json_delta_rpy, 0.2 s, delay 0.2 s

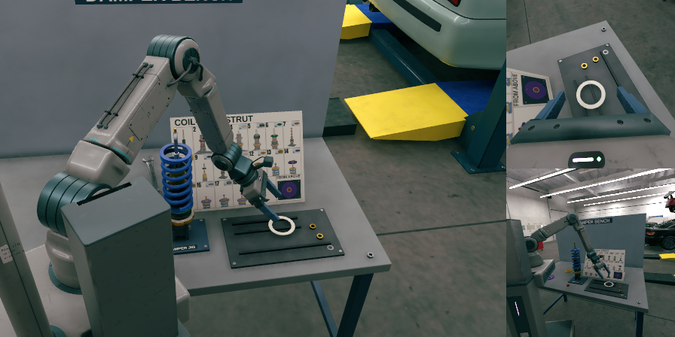R 102 -563 101, -47 -49 -74, -73 69 1, 99. Base. Camera -647 177 1053, 60 -51 -62, -61 -79 6

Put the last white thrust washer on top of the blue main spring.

{"arm": {"position": {"x": -1.0, "y": -0.4, "z": -4.8}, "rotation": {"roll": -0.3, "pitch": 0.3, "yaw": 0.5}}}
